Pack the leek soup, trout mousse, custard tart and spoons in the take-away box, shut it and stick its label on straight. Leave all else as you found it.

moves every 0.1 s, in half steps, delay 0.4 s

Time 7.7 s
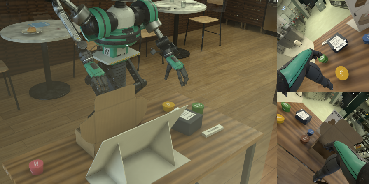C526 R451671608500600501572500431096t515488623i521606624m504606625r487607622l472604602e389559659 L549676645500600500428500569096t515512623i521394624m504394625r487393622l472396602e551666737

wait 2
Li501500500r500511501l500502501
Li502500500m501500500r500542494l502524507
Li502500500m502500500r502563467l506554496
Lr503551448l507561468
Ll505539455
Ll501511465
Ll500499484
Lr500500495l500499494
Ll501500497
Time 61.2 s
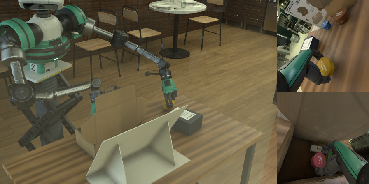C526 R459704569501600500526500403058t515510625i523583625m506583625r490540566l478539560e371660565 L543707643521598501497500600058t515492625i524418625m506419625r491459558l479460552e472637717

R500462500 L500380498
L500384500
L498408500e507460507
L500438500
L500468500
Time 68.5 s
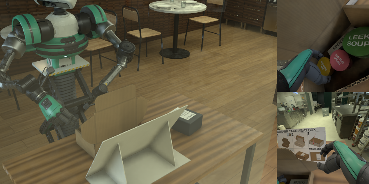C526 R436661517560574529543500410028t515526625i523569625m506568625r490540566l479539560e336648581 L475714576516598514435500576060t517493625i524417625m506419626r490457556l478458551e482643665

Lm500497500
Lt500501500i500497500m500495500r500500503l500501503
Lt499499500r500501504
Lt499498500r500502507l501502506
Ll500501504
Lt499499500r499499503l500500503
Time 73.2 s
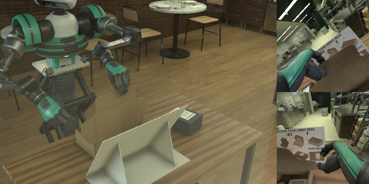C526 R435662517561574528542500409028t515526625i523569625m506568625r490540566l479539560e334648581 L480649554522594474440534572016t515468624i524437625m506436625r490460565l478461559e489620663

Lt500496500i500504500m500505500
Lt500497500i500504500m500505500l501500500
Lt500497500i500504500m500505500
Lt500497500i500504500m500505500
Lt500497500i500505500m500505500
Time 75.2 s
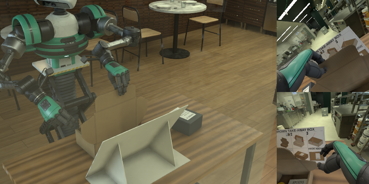C526 R435662516561574528542500409028t515526625i523569625m506568625r490540566l479539560e334648581 L480649553524593473440536571000t515462624i523447625m506448626r490460560l479460554e490620663

L476520526460500467500e500528510
L479528524464500468500i499506498m499507496r500499499l500499499e495530505
L479536524469500471500
L482544521476500479500t500496499i499504499m500504498
L487550516484500487500t500501501i500501500m500501500r500501501l500501501
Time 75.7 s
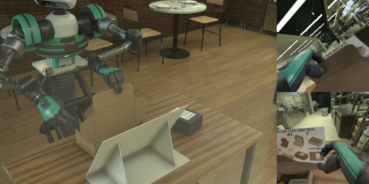C526 R435662517561574528542500409028t515526625i523569625m506568625r490540566l479539560e334648581 L475650559547568444455573552000t515462624i523446625m507448626r490459557l478459552e492627668

L492554511490500490500t500504501i500499500m500501500
L494550509494500491500t500505500i500499499m500500499
L495558507497500495500t500502500i499502499m500503498e487524495
L500560502498500498500t500502500i499505498m499507497e485522495
L503562496t500506501i498504498m499504496r500500502l501500501e484522497
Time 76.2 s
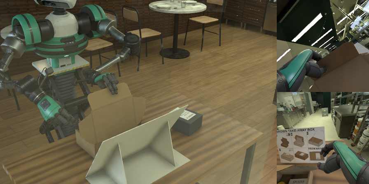C526 R435662517561574528542500409028t515526625i523569625m506568625r490540566l479539560e335648581 L471656564557546432470589535003t515461624i524442626m507443628r490459557l478459552e490634668

L505554495502500500500t500511501i499495498m499493497r500502503e486520497
L507550495502500500500t500507501i499498499m499499496r500502503l500500502
L510548492t500509500i500495498m499498496r500500505l501503503
L515544489m499503496l501502504
L515546485t500505500i500500499r500499503
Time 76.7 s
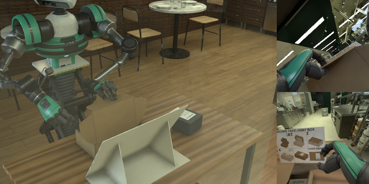C526 R435662517561574528542500409028t515526625i523569625m506568625r490540566l479539560e334648581 L470667565559541431473591531020t515469624i523435626m507433627r490460559l478459553e487639667

Lt500501500r500500502l500500502
L502504500t500499500m499503500r500500502l500500502
L494478511m500502501
L489456514504500503500i500503500m500502501e519476506
L491440513505500505500m500502501l500500501e524466505
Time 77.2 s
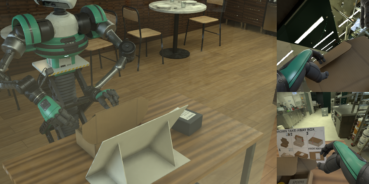C526 R435662517561574528542500409028t515526625i523569625m506568625r490540566l479539560e334648581 L472676563559541430473591531034t515478624i524427625m506430623r490460564l479461557e484643667

L497432505507500505500m500501501e524464505
L490436510509498508500t500499500i500499500m500498501e521470506
L476444528511500508500t500495499i500501500m501499500r500500499l500499499e518476510
L482454549511500516500t501491499i500503500m500502500r500500497l501500497e529480526
L516462562509502526500t501491498m500503499l501499497e548480556
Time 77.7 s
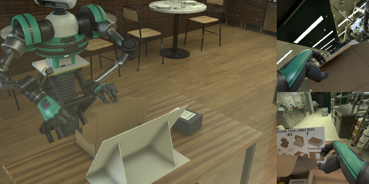C526 R435662517561574528542500409028t515526625i523569625m506568625r490540566l479539560e335648581 L470665566557545432471589535030t515476624i524431625m506432624r490460566l479461559e488638668

L558470569508504540500t500502501i500499501m500499501r500500502l500500501e565478593
L592474569508506551500t499506501i500499500m500499501r500500502l500500502e571470624
L610476571507506555500i500499500e565464644
L614478572507506555500r500500501l500500501e549458653
L612492553509506559500e530460637
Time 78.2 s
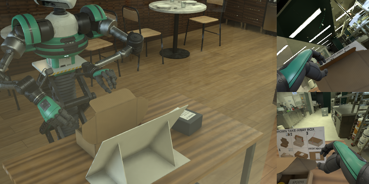C526 R435662516561574528542500409028t515526625i523569625m506568625r490540566l479539560e334648581 L471654578546561436455579543021t516469623i524433625m506433624r490460564l479461557e498632679

L608512520509508565500e513466596
L607536487510508571500e505480548
L605548466510508573500e502486509
L593546462507506567500e502488482
L569536471504504550500
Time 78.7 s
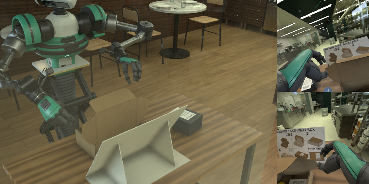C526 R435662517561574528542500409028t515526625i523569625m506568625r490540566l479539560e334648581 L497653591505580440426544551028t515475624i524432625m506432625r490460566l479461559e509623712

L542522482502502529500
L518512491502502513500
hold
hold
hold
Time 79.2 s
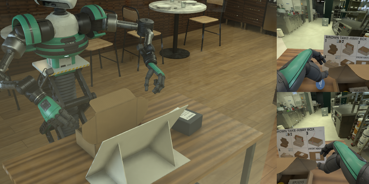C526 R435662516561574528542500409028t515526625i523569625m506568625r490540566l479539560e334648581 L515662584463575445418501557028t515475624i524432625m506432625r490460566l479461559e510620710

hold
hold
L498502500
hold
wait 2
R509500498500498500500 L497506495
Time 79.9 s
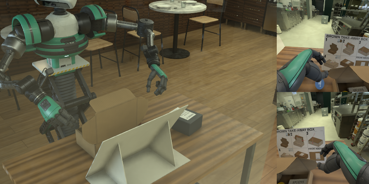C526 R435662516561574528542500409028t515526625i523569625m506568625r490540566l479539560e334648581 L516662584462575445418500557028t515475624i524432625m506432625r490460566l479461559e510620710

R516504499500496500500t500501500i500498500m500499500 L494514491t500498500i500501500m500502500
R523514507500496500500 L487522485t500496499
R524524515t500502500i500498500m500497500 L481528482t500498500
R525530519t500504499m500498500r500500499l500500499 L477532481t500497500i500501500m500501500
R522532523t500509498i500497499m500496499r500500497l500500498 L475532481t501491498i500504499m500504498r500500498l500500498
R524534523t500502500i500499500m500499500r500500499l500500499 L475532481t500499500i500503500m500502500r499500500l501500500
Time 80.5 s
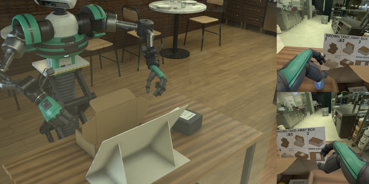C526 R437663517560574529544500410027t515526625i523568625m506568625r490540566l479539560e337649581 L515664582462575445418500557027t515474624i524432625m506432625r490460566l479461559e509622708

R522532521t500505499i500497499m500497499r500500499 L477530481t500496499i500502500m500503499r500500499l500500499
R517524516t500497501i500500501m500499501r500500502l501500501 L482524486t499503501i500499501m500500501r500500501l500500501
R512516513t500502500i500499500m500499500r500500501 L487516491t500499500i500501500e496504487
R505508507t501510497i499496499m500495498r500500499l500500499 Lt501491498i499505499m500504499r500499499l500500499
Rt500503500i500496500m500496500r500500501l500500501 L496502499t500498501i500504500m500504500r500500501l500500501
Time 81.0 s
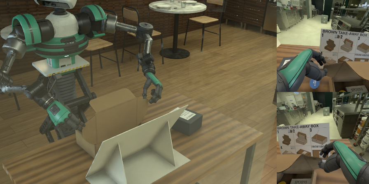C526 R443671522560574530544500410018t515532624i523565625m506564625r490540565l478539559e339652583 L509672577462575445418500557017t515468623i524436625m506436625r490460565l479461559e508627702

Rt499501501m500496501r500500501l500500501 Lt500499501i500503500
Rt499498502i501498501m500497501r500500501l500500501 Lt499501502i501502501m500503501r500500501
Rt500501501i500496500m500495500 Lt500497500i500504500m500504500
Rt500504500i500495500m500494500 Lt500496500i500504500m500504500
Rt500505500i500495500m500495500 Lt500495500i500505500m500505500
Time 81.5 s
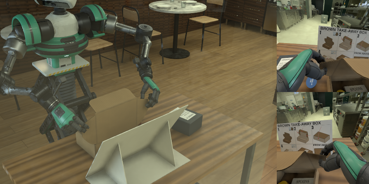C526 R445674524560574529544500410008t516537623i523561625m506560625r490540566l479539559e340653584 L507676576462575445418500557010t515464623i523439625m506440625r490460566l478461559e507627701

Rt500505500i500495500m500500499 Lt500498500i500505500m500504500
Rt500499500i500495500m500501499 Lt500501500i500505500m501500500
Rt501508497i499497498m500494497r500500499l501500499 Lt500494498i500502499m500502498
Rt502518493i498493496m499488495r500500497l501500497 Lt502483494i498505497m500507496r500500498l501500498
Rt503527487i497489494m499484492 Lt503474489i497509495m499512494r500500497
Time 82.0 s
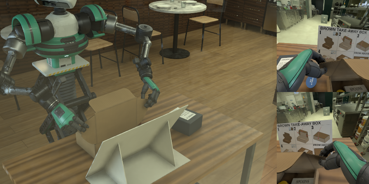C526 R445674523560574529544500410002t515538625i524555626m506555626r490540566l478539560e339653584 L507676576462575445418500557003t515462625i524444626m506444626r490460566l478461560e507627701

Rt503527487r500500497l501500497 Lt503473487i497511494m499514493l501500497
Rr500500497l501500497 Lt503474488i498512495r500500497l501500497
Rr500500497 Lr500500497
Rr500500497l500500498 Lr500500497l501500498
Rm496485493r500500497l500500498 Li497511495r500500497l500500498
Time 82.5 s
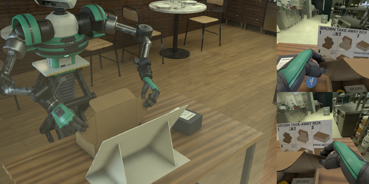C526 R445674524560574529544500410000t515541624i523552624m509554625r490540563l479539557e340653584 L507676576462575445418500557000t515459624i522448624m507445625r490460564l479461558e507627701

hold
Rr500501498l500501498 Lr500500497l500500498
hold
R498500502500504500500 L502498502500496500500
R497500504500510500500t504525488r499501499l500501499 L499494504500490500500t504475488m496514493r499499499l500499499
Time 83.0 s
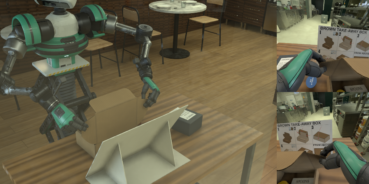C526 R445674524560574529544500410000t515541624i523553624m507554625r491540559l479539554e340653584 L507676576462575445418500557000t515459624i523448624m509446625r491460560l479461554e507627701

R495500507500518500500 L496494507500480500500
R491500513502530500500 L492496511500468500500
R491500515502538500500r500501499l500501499 L491498513500462500500t505474488i498510495m502513493r500499499l500499499
R491500515500540500500 L489498512500460500500
R490500518500538500500 L485498513500460500500e493514482
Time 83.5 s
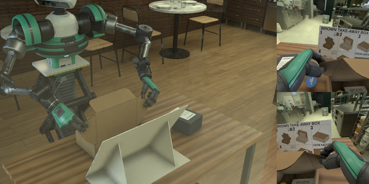C526 R445674524562574525538500408000t515541624i523553624m505554626r490541557l478541552e338654585 L506675576465575443414500552000t514460624i522448624m503446625r490459557l479460552e507628701

R489500526500538500500i498491496m500484491r500502499 L477498514500460500500i499508496r500498499l500499499e493512476
R489500533500538500500 L471498513500460500500m502515492
R495500536500538500500 L465498509500462500500
R499502535502538500500e522526521 L462498507500464500500
R505502538502536500500t508526488 L459498500500464500500
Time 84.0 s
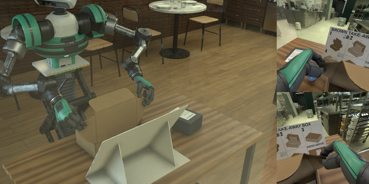C526 R443674528567574504506500400000t513541624i523551624m504555626r490542556l478542551e336660590 L504675579486574434402500520000t512460624i522450624m503444626r490458556l478459551e505633698

R511502537502536500500 L458498494500462502500
R515500536502538500500 L459500490502462502500
R516500530502534500500 L465500489502468500500i498511495m502515491e466508438
R514502523500524500500t505526488i498489495m504488493 L473500491500476500500
R509502514500514500500 L483498493500486500500i497512495m502513493
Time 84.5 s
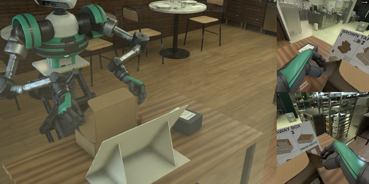C526 R442673535565574482473499404000t513540624i523553624m501552625r490543555l478542551e341667596 L496674580509574433401500487000t513459624i523448624m503445625r490457556l478458551e500638687

R506502509502506500500
hold
Rt502526487m497489494
hold
Li497513494m497511494
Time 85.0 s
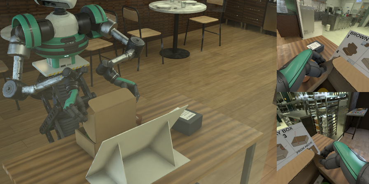C526 R444673539560574469454500411000t516540624i523554625m508552624r490543555l478542551e350670599 L492675579522574437405500468000t516459624i524447625m508447624r490457556l478458551e494640677

hold
R504498503500496500500t501513495i499493497m500494497 L495496497500504500500t501487495i498506497m498506497
R500494502500490500500t501500500i500499500m501500500 L495492497500508500500t499500500i499500500m501500500
R495484497500480500500t500499500i500501500m501501500 L498484500500518502500t500501500i499499500m501499500
R488470487502470500500t500499500i500502500m500502500 L507474505500526502500t500501500i500499500m501499500
R484456478500460500500t500501500i500500499m500500499 L518462512500536500500
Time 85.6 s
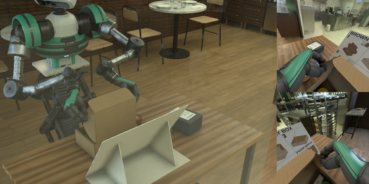C526 R444673539560574469454500411000t515541624i523554625m505552625r490543555l478542551e350670598 L492675579522574437405500468000t516459624i524447625m508447624r490457556l478458551e494640677

R481448472500452500500t500500499i500500499m500500499e442458462 L528450514500546500500t500501500m500500499e546462575
R484446468496446501500t500495500i500505500m500506500r500499501l500500501 L536444513500554498500t500505500i500496500m500495499r500501501l500500501e547456583
R491450465491440504500t500487500i500512501m500513500r500498504l500498504 L537446507501558494500t500511500i500489500m499488499r500502504l500502504e538456583
R501462465480434506500t500493501i500506501m500507501r500499503l500499503 L535460499503562484500t500505500i500494500m498494500r500501504l500501503e527464571
R509476467468430506500t500492500i500508500m500508500r500498506l501498505 L531474488504568472500t500507500i500492500m498493501r500503504l501503503e518468555
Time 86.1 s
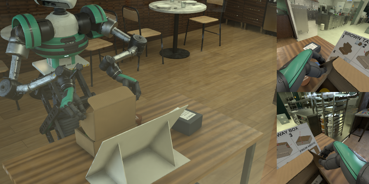C526 R442667537565574484476500403002t516538624i524556625m506555625r490543555l478542551e340665593 L494669580508574434401500488002t515461624i524444625m509445625r490457556l478458551e502635688

R516488471462428507500t500497500i500504500m500503500r500499504l500500503 L528488481504572462500r500501505l501502503e512472541
R518492471460428508500t500492500i500509500m500508500r500500504l500500503 L527492477502574458500t500509500i500491501m499492501l501502503e509470526
R518492471460430508500t500497500i500504500m501503500r500500503l500500502 L525496478502574460500t500505500i500496501m499496501r500499503e508464512
R518496473460432506500t500492500i500507500m501507500e539484477 L523498478502572462500t500508500i500492500m499493500r500500502l501500502e507452495
R517504477464440505500t500496500i500503500m500503500r500500502 L520502480501564464500t500503500i500497500m500498500r500500502e504440480
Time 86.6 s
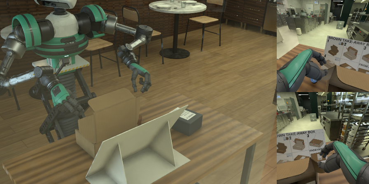C526 R442658530563578508531485406023t516528624i524566625m506566625r490541561l478540555e331652585 L501659580483577439410513541020t515470624i524435625m507435624r490460561l478461554e508626704

R516524483475458503500t500492500i500508500m500508500r500500502l501500501 L518516481500548471500t500508500i500493500m500493500l500500501e500448471
R513542488485476501500t500497500i500503500m500503500 L515536485500528482500t500503500i500498500m500497500l500499501e496472469
R509556498494490501500t500492500i500507500m500507500 L508554489500512492500t500508500i500493500m500493500
R503552507t500497500i500502500m500503500l500499501 L495554497t500503500i500498500m500498500l500499501
R500538522t500495500i500504500m500505500 L481542504t500506500i500494500m500494500
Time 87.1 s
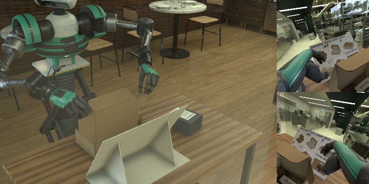C526 R446658523551585514577463447040t515520624i524575625m506574625r490541565l478540558e340647580 L506659575478585452457536583038t515479624i524426625m507427625r490460565l479462558e509614702

R498520532 L472522507500500500500t500502500i500498500m500497500
R495512536t500497500 L465512509t500504500i500497500m500496500
R497510536m500501500 L464510509
R501510537t500498500 L462510505t501503500
R505508538 L463508501
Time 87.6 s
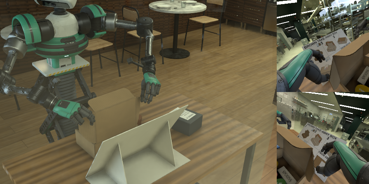C526 R447669525549586514580461454054t515513624i524582625m506582625r490541566l479539559e340651582 L505670574479586454467538586053t515487624i524419626m507419625r490460566l479461559e508618699

R509508536 L462510496
R513506535 L463508491
R520506533t502500500 L462506484t502500500
R523504527 L467504481t503500500
R518502520t503501500 L475502485
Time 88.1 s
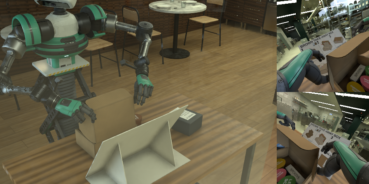C526 R447672534549586514580461454058t514510624i524583625m506583625r490541566l479539560e335653585 L496672575479586454467538586059t514490624i524417626m507417625r490460566l479461559e508625701

R512502513 L484502489t504499501
Rt504501501
hold
R502500502 Lt504500500
hold
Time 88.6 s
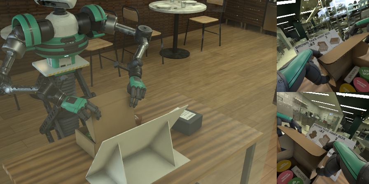C526 R451673541549586514580461454058t513510624i524583625m506583625r490541566l479539560e336655585 L489673572479586454467538586058t513490624i524417626m507417625r490460566l479461559e506629698

Rt503500500
hold
R498500502 L498500502
R497504505 L497504505t503499500
R494508509t501501500 L496508511498498500500t501498500i500501500m500501500
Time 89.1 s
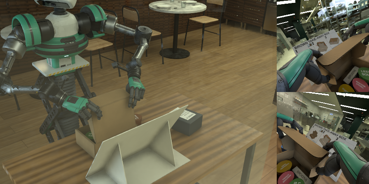C526 R452673541549586514580461454058t515510625i524583625m506583625r490541566l479539560e336655586 L488673571479586454467538586058t515490625i524417626m507417625r490460566l479461559e506629697

R489514514 L491514516t500499500
R484520517t500502500i500499500m500499500 L484520519t499498500
R484522519t500506500i500496500m500497500r500500498l500500499 L482522519t500499500m500501500
R484522519t501509499i500494500m500495499r500500497l501500497 L482522517
R484522519t502509499i499493500 L484524517t501493500i499504500m500503500r500500499l500500499
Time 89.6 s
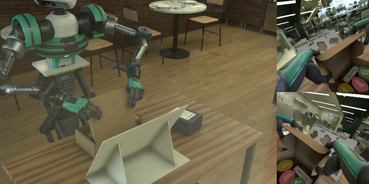C526 R451674543549586514580461454057t515511625i524583625m506583625r490541566l479539560e334655586 L487675573479586453466539586056t515489624i524418626m507417625r490460566l479461559e506631700

R484524519t502510499i499490499m500495499r500500497l501501497 L484524519t502486499i499508500m500507499r500500497l500500497
R484526517t502510499i499489499m500495500r500500497l500500498 L484524519t503478497i499513499m499510498
R484526517t502510499i499488499m500494500l500500498 L486524520t503479496i499514498m499510498r500500497l501499497
R485526515i500491500m500495500r500500497l500500498 L486526518t502490498i499508499m500505499r500500497l501499498e498510512
R485522513t501504500i500497500m500498500r500500499 L488526518t501497499m500504499r500500499l500500499e498508512
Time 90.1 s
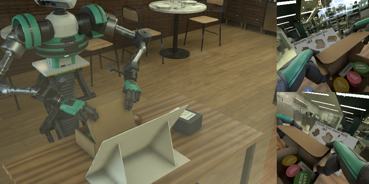C526 R447679547550586514580461454049t515517624i524582625m506579624r490541564l479539557e329656589 L484680577479586453466539586053t514486624i524417626m507419625r490460565l479461559e505635703

R490516510t500498500i500502500m500502500r500500501l500500501 L493520513t500504501i500498500m500499500r500500501l500501501e498508510
R495510507i500504500m500503500 L496512509t500506501i500496501m500497501r500500502
R497504504t501498500 L499508506l500500501
L500504502
R500500502i499500500
